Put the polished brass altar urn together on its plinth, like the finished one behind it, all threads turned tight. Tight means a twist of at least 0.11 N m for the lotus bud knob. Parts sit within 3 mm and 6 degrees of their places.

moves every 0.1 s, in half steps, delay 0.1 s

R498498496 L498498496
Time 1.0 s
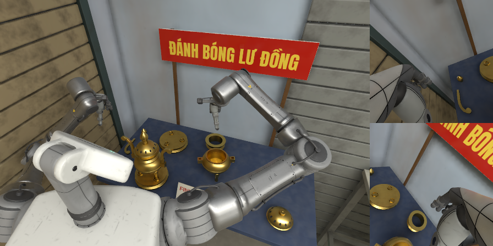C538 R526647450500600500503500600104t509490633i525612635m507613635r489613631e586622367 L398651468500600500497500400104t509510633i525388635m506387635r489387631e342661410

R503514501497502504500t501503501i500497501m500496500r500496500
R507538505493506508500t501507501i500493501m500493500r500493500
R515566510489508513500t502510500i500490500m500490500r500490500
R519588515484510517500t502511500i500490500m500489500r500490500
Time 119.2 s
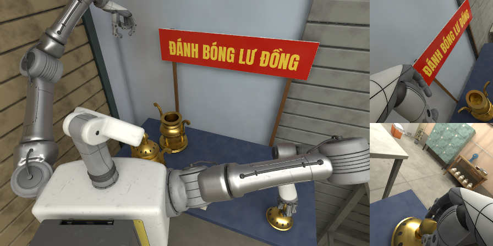C538 R592706376500600499478499402028t515528634i526572635m507572635r489544564e591598342 L431569503500600500420500440015t516472622i518427623m507453580r489457571e371572433

R501500497502608499500t501515496r500501497
R501500497502610499500t501516496e496496479
R501500497503610501500t501516496r500501498
R501500497503610501500t501516496r500502499
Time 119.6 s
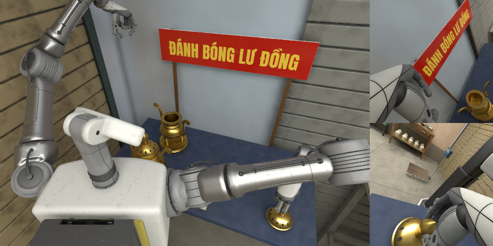C538 R592706376500600499416500446028t515528634i526572635m507572635r489545561e590597338 L431569503500600500420500440015t516472622i518427623m507453580r489457571e371573433

R501500497502610499500t501516496
R500500496502610499500t501516496e483478459
R500500496502610499500t501516496
R500500496502610499500t501516496
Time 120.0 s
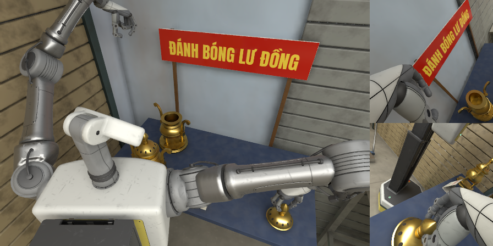C538 R593706376500600499402500522028t515528634i526572635m507572635r489547560e586591330 L431569503500600500420500440015t516472622i518427623m507453580r489457571e371572433

R500500496502610499500t501512497i499494498m500496498
R500500496502610499500t500504499i500498499m500498499e466482430
R497500495502602499500t500499500i500501500m500501500
R497498495502566499500
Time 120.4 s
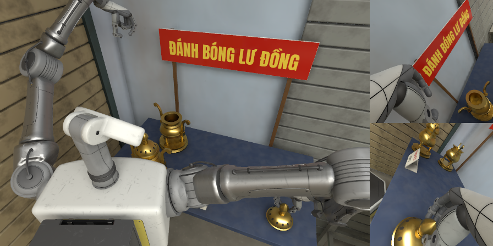C538 R593706376500600500445500584029t515527634i527573635m507572635r489547560e579587316 L431569503500600500420500440015t516472622i518427623m507453580r489457571e371572433

R497494495t500499500i500501500m500501500
R499494498500506500500i500501500
Rt500497500i500503500m500502500
Rt499496500i499505500m500505500r500499503
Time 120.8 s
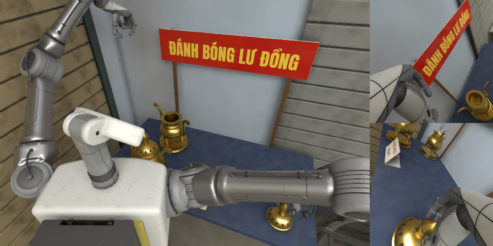C538 R593706376500600499456500590033t514526634i527575635m507574635r489547560e577586313 L431569503500600500420500440015t516472622i518427623m507453580r489457571e372572433

Rr500497507
R498498496502492499500t500499500m500503500r500497507
R499498498502456499500r500498507
R498498501500416500500
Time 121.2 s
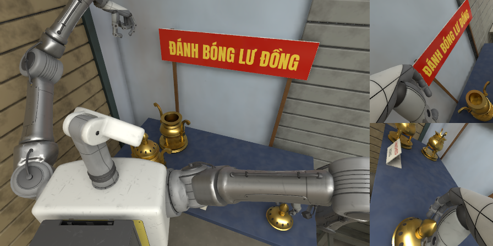C538 R593705376500600501445500583040t514523634i526579635m507579635r489544568e578586316 L431569502500600500420500440015t516472622i518427623m507453580r489457571e371572433

R498500501498396501500r500500503
R500502500498392501500
R499500498498392501500
R496498497500392500500e530538550
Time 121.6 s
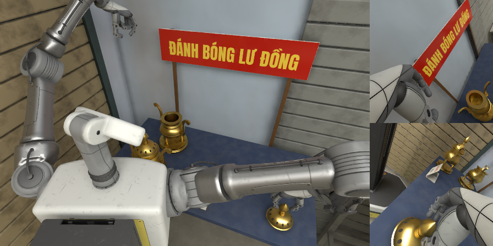C538 R593706376500600501402500522040t514523634i526579635m507579635r489544571e585590330 L432569503500600500420500440015t516472622i518427623m507453580r489457571e371572433

R496498497498392501500
R499498498497392499500
R500500500497390499500
R498498501497390499500
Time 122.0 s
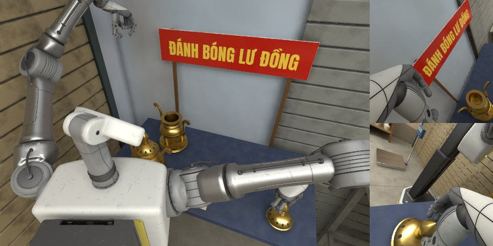C538 R593706376500600501416500446040t514523634i526579635m507579635r489544571e589596337 L431569503500600500420500440015t516472622i518427623m507453580r489457571e371572433

R497498499497392499500
R497498499499392498500
R497498499499392498500
R497498499499392498500
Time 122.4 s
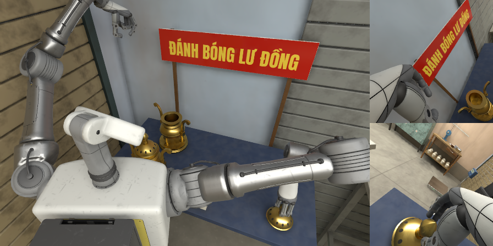C538 R593706376500600501479501402040t514523634i526579635m507579635r489544571e591597341 L431569503500600500420500440015t516472622i518427623m507453580r489457571e371572433

R497498499499392498500
R497498499499392498500e497496490
R496498497499392498500
R496496497499392498500t500501500i500498500m500498500
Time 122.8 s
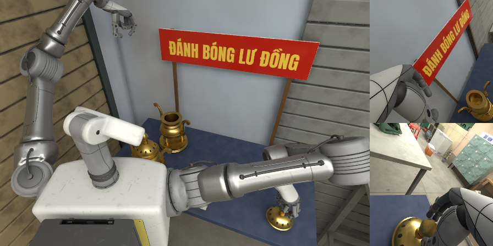C538 R593706376500600500554500416040t514523634i526579635m507579635r489544571e589596339 L431569503500600500420500440015t516472622i518427623m507453580r489457571e371572433

R496496497500392500500t501504500i500495500m500495500
R497496499500398500500m500495500e480470461
R496498497499434498500t501504500i500495500m500495500
Rt501503500i500495500m500495500
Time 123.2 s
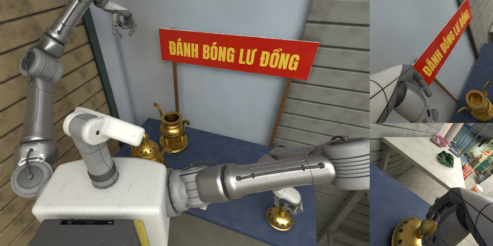C538 R592706376500600499595500468031t515527634i526574635m507574636r489544571e586590332 L431569502500600500420500440015t516472622i518427623m507453580r489457571e371572433

R497502499502496499500t500503500i500499500m500499500
R498504501503506501500t500502499i500498499m500498499
R497504499501544502500t500508498i499496499m500496498r500500499
R497502499500584500500t501513497i499493499m499493498r500500497
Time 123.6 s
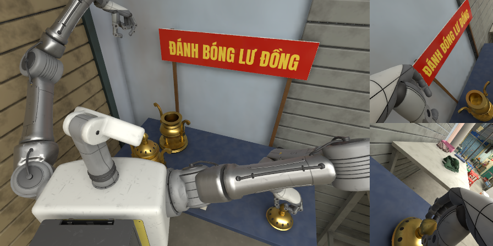C538 R592706376500600500591500458030t515527634i526573635m507573635r489544571e587591333 L431569503500600500420500440015t516472622i518427623m507453580r489457571e371572433

R498502501500606500500t501515497i499493499m499492498
R498502501500610500500t501515497i499492498r500500497
R497500499500610500500t501515497r500500497
R499502498501610502500t501515496r500500497
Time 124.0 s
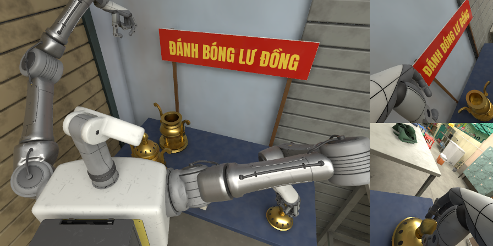C538 R592706376501600500536500407028t515528634i526573635m506572635r489544567e590597341 L431569503500600500420500440015t516472622i518427623m507453580r489457571e371572433

R499502498501610502500t501515496r500500497
R499502498500610500500t501515496r500501497
R500502500500610500500t501515496r500501497
R499500498501610502500t501515496r500501497
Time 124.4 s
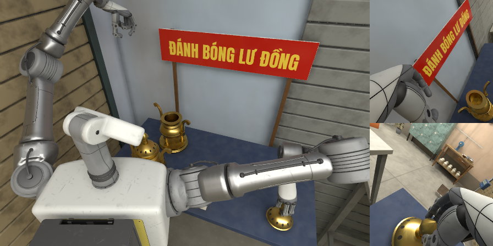C538 R592706376500600499459500409028t515528634i526573635m506572635r489545563e591598342 L431569503500600500420500440015t516472622i518427623m507453580r489457571e371572433

R501500497501610502500t501515496r500501498e497498481
R501502497502610499500t501515496r500501498
R501500497502610499500t501515496r500502499
R500500496502610499500t500515496
